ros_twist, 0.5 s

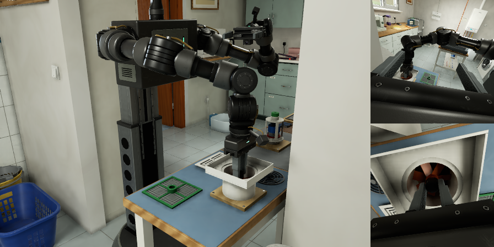R 635 -218 935, 0 0 -100, 3 -100 0, 25. L 429 75 1324, 22 -97 -7, -98 -21 -2, 110. Base. Camera 1105 -961 1389, -65 69 -32, 74 68 -2

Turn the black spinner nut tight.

right_twist: {linear: {x: 0.000, y: 0.001, z: 0.000}, angular: {x: 0.00, y: 0.00, z: -2.03}}
right_gripper: {position: 0.000}
left_twist: {linear: {x: 0.000, y: 0.000, z: 0.000}, angular: {x: 0.00, y: 0.00, z: 0.00}}
left_gripper: {position: 0.110}
cmd_vel: {linear: {x: 0.000, y: 0.000}, angular: {z: 0.000}}
